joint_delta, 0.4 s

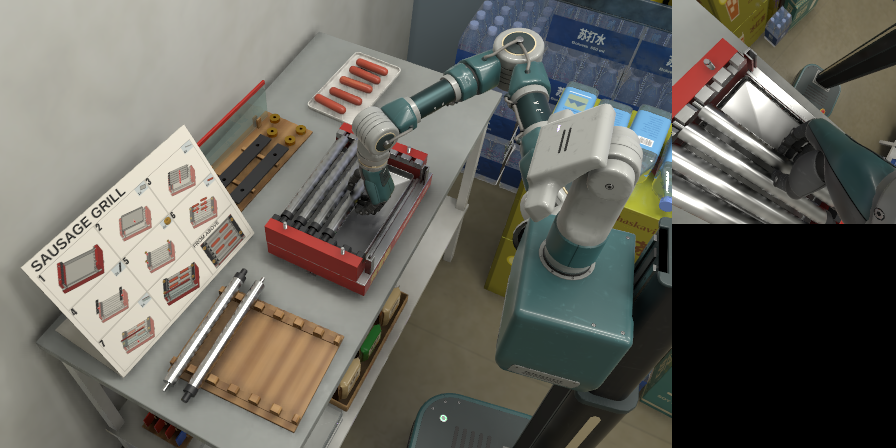R joints 110 71 -117 121 -90 80 57, 444 -285 103, 61 -10 -79, -78 12 -61, 24, tips 15 28 124, 21 68 125, 4 68 125, -12 67 122, -27 66 110. Torso joints 623. Base. Camera 214 621 1196, 18 -58 -79, -95 -30 1

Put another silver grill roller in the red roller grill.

R499501500500500500500506t500496500i500502500m500503500r500505500l500508500 B500500500
